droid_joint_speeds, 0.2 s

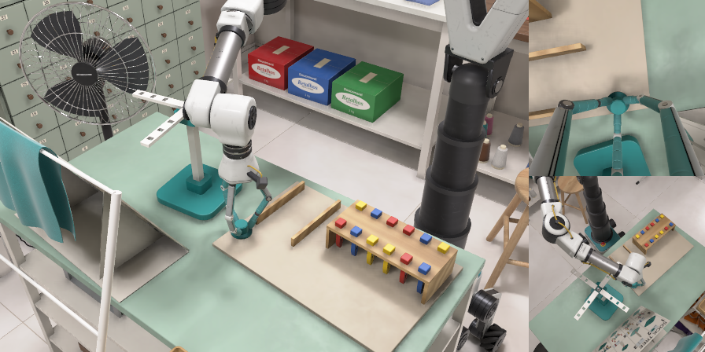R joints 82 27 -110 58 -84 66 -115, 641 -158 32, 0 0 -100, 82 -57 0, 25, tips 0 -16 199, 17 10 199, -17 11 199. Torso joints 516. Base. Camera 1234 598 907, -52 -60 -61, -74 67 -2

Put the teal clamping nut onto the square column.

[0.06, 0.04, 0.01, 0.07, 0.00, 0.05, 0.03, 0.94, 0.000, 0.000, 0.000, 0.000, 0.000, 0.000, 0.000, 0.000, 0.000, 0.000, 0.000, 0.000, 0.00]
